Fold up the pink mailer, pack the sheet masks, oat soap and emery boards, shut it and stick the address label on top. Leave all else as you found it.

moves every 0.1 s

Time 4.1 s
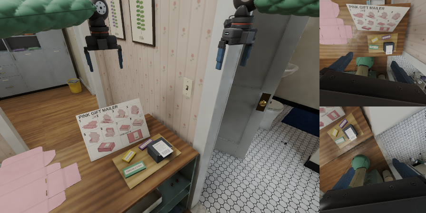C532 R569539387500600500592500539110e666498305 L444547402500600500592500538110e365508304 E478531

hold
hold
hold
L499498498 E512509
E537528
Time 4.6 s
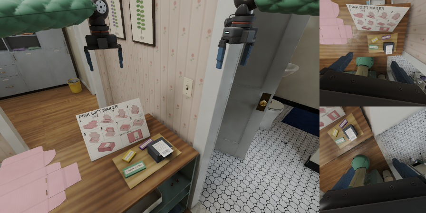C532 R571539386500600500593500538110e666497304 L446546402500600500593500538110e366508304 E478531

E566550
E583563
E576557
hold
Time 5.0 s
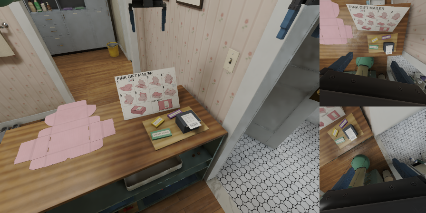C545 R613534363500600500599500510110e681493257 L497542414500600500599500510110e393503342 E495544

R499498498
hold
hold
hold
hold
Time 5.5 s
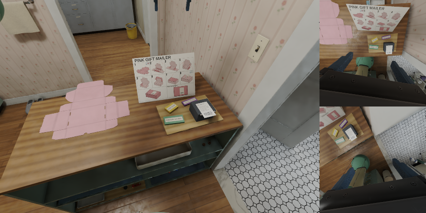C548 R624533354500600500600500502110e683491242 L513540414500600500600500502110e403502351 E500547

hold
B500502501
B501510505
B502524512
B502538519
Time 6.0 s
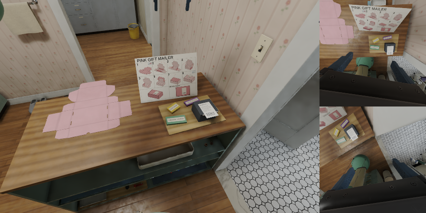C548 R623534354499600500600501502110e679491243 L512540414499600500600501501110e399502352 E500547

B503550525
B504558528
B505563529
B504562530
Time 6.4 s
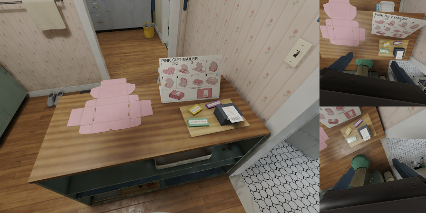C548 R622532353501600500600499502110e682489242 L511540414500600500600500502110e401502351 E500547

B503555529
B502544524
B501531517
B500516510
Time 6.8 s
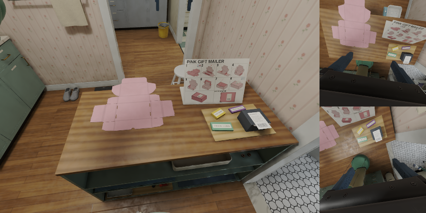C548 R625532353500600500600500502110e685493241 L515540414500600500600500501110e405502351 E500547

hold
hold
hold
hold
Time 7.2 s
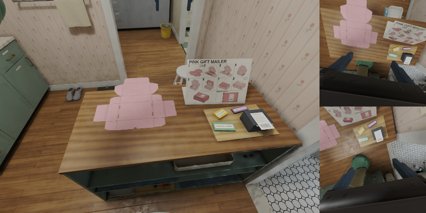C548 R624533354500600500600500502110e683492242 L514540414499600500600501501110e404502352 E500547

hold
hold
hold
hold
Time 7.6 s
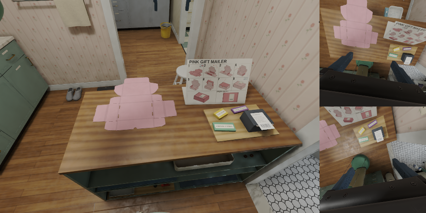C548 R623533353500600500600500502110e683491242 L513540414500600500600500502110e403502351 E500547

hold
hold
hold
hold
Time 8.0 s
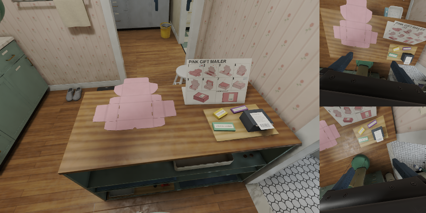C548 R624533354500600500600500502110e683491242 L513540414500600500600500501110e403502352 E500547

R498498498
R500499497501501500500
R503500497501502501500
R505500497501503502500
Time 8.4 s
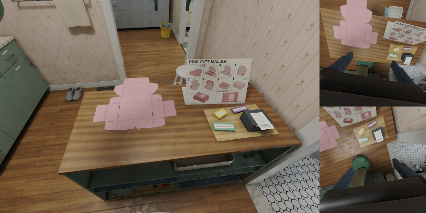C548 R625533353499600501600501500110e684493241 L513540414500600500600500502110e404502351 E500547

R506501497501503502500e501503502
R506502497501503502500e501503501
R505502497501504503500e502505500
R506502496501505503500e504509500
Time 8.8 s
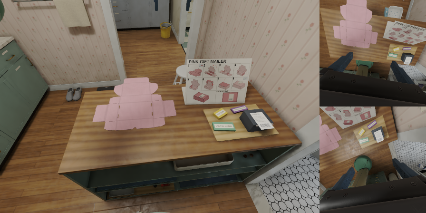C548 R627534353496600502600504496110e685497239 L513540414500600500600500502110e403502352 E500547

R507503496501505503500e505511499
R508504497502505504500e506514499
R508506497502506504500e506515499
R508506497502506505500e505514499
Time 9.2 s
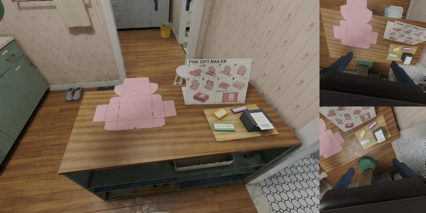C548 R631537352491599505599510488110e689504236 L513540414500600500600500502110e403502352 E500547

R508507497501506505500
R507507498501506505500
R506509499501506505500
R505510499501506506500e506521501
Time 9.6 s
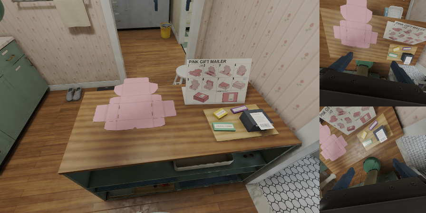C548 R634541352483598507596518480110e692514234 L513540414500600500600500502110e403502352 E500547

R504510500501506506500
R502511501501507507500
R500512501501506507500 L498498498
R499513502501506507500
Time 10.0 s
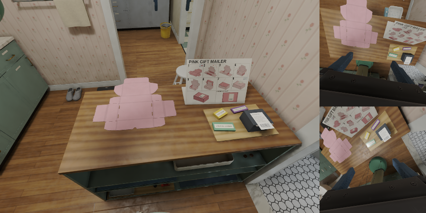C548 R635546354475596510592527472110e695525234 L513540414500600500600500502110e403502352 E500547

R497513503501506507500e504524507
R494512505500505507500e504528513
R491513507500505507500e505538518
R489513509500505507500e505545522
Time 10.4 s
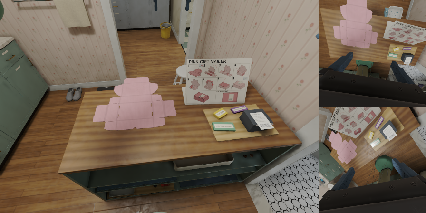C548 R634551357466593513586537465110e696534236 L513540414500600500600500502110e403502352 E500547

R486512511500504508500e503547526
R483511512500503508500e502549531
R480510513500503507500e500549533 Le509503504
R477509514500503507500e498547535
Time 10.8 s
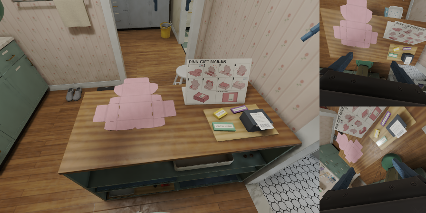C548 R628556362457589515580545461110e697547243 L513540414500600500600500502110e403502352 E500547

R472507515500502507500e496542539
R470506516499502506500e494539540
R469504517499501505500e493533539
R468507518499500505500e491527540
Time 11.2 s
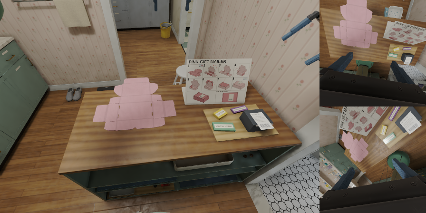C548 R616560370449585515574552457110e695560255 L513540414500600500600500502110e403502351 E500547

R466512519499498504500e490525540
R465519520499497502500e488522542
R464527520499495499500e487518542
R464531520499494498500e485515543
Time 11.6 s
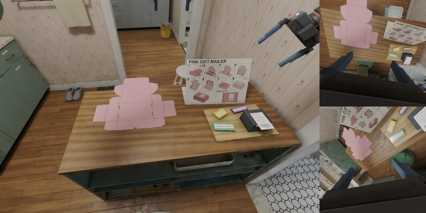C548 R604567377446583512574553459110e691567270 L513540414500600500600500502110e403502351 E500547

R462532520499493497500e485512542
R462531518499493496500e483508543
R461530516500492495500e483506541
R461527514500492495500e482501541
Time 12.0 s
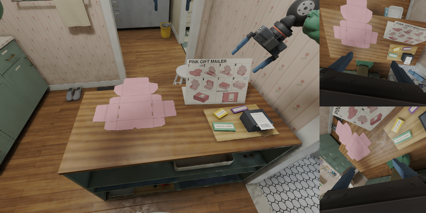C548 R587582386450587504581548467110e685569285 L513540414500600500600500502110e403502351 E500547

R462526512501492494500e482499539
R465525511501493494500e480498539
R465525510501493493500e479495539
R468522509501493493500e479493537
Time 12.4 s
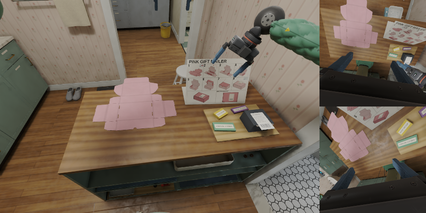C548 R572594391458591499588541477110e678567300 L513540413500600500600500502110e403502351 E500547

R469521507501492493500e480491534
R472520506501493493500e479491533
R475519505502493492500e480488531
R478518504502493492500e479489530
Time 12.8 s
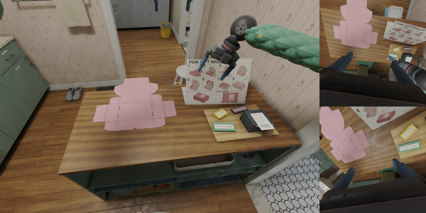C548 R560603394468595496594531487110e671562311 L513540413500600500600500502110e403502350 E500547

R480516504502494492500e481487527
R482514504502494492500e479486527
R485513504502494492500e482486523
R487511503502495493500e481485522 Le507502504
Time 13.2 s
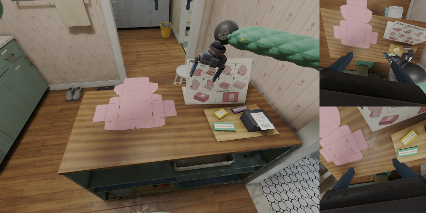C548 R553610396479598496598521497110e665555320 L513540413500600500600500502110e404501350 E500547

R490513502502495493500e483487520
R492510503502496493500e482488519
R494508503501496493500e484487517
R495507502501496494500e484488516
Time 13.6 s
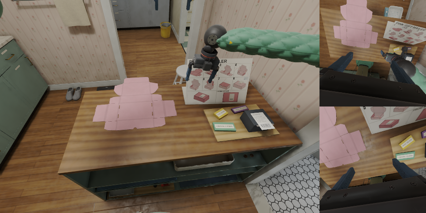C548 R550615398489599497599511503110e659548326 L513540413500600500600500502110e404501350 E500547

R496506501501496495500e487491513
R497504501502497495500e486493513
R498504501502498495500e487493512
R498504501501498496500e488495511
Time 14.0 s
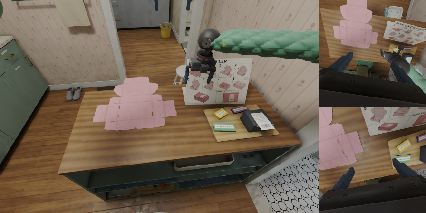C548 R550618399496600499600504507110e656544330 L513540413500600500600500502110e404501350 E500547

R498501501501498497500e490495509
R499501500
R499500500
R499499500500500499500
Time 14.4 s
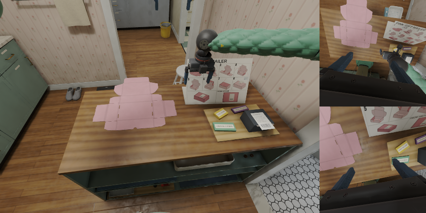C548 R550619400499600500600501510110e654541331 L514540413500600500600500502110e404501350 E500547

hold
hold
hold
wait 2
R498497498
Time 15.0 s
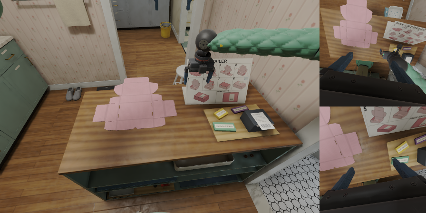C548 R549619400500600500600500510110e654541331 L513540413500600500600500502110e404501350 E500547

R497497497
hold
hold
hold
R495501503500500500460 L486506500500500500460
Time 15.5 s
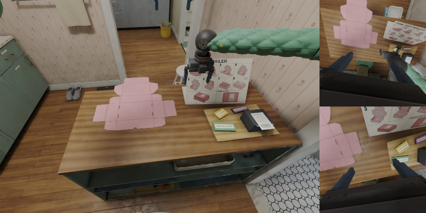C548 R549619400500600500600500510110e654541331 L514540413500600500600500502110e404501350 E500547

R491504508500500500460 L471514502500500500460
R486508513500500500460 L454524505500499500460
R483510516500500500460e478506519 L444529507500499499460e463523495
R482511518501500500460 L439533507500499499460e460523492
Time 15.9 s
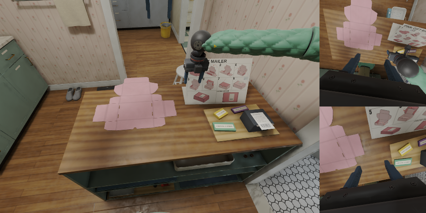C548 R544622405500600499600500510056e648543336 L497549415500600500600500502070e390508348 E500547

R483511517 L441531506500499500460
R485513516 L441533505
R486514517 L442531506500499500500e464526488
R485513517 L442532506500499500500e467523487
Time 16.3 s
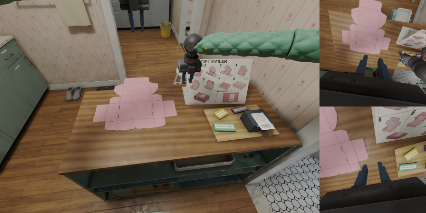C548 R539627411500600500600500510030e642545342 L477561418500600500600500503030e373516341 E500547

R485514517 L441534506e468524486
R485515516 L442536506500499500500e471527487
R485516515500500499500 L445538506500499500500e475526488
R486517515 L448543506
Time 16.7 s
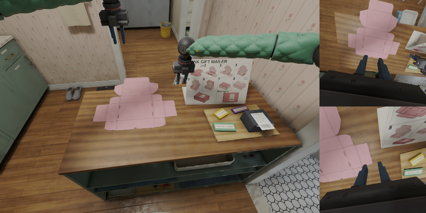C548 R533634418500600500600500510030e633549348 L453576421501600500600499505030e358525333 E500547

R486517515 L452546505500499500500
R488518514 L457549505
R488518513 L461551504501499500500e489526495
R490518513 L466554503501499501500e492524496
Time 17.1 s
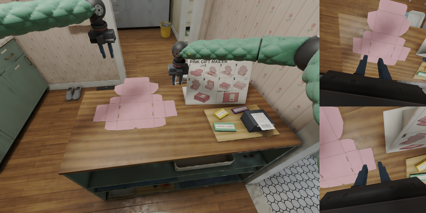C548 R527643426501600500600499510030e626553352 L432599423501600500600499506030e349535327 E500547

R489519512 L469556503e495528499
R490520512 L473559502500499500500e498529501
R490521512 L473560503
R491523511 L474562502500499500500
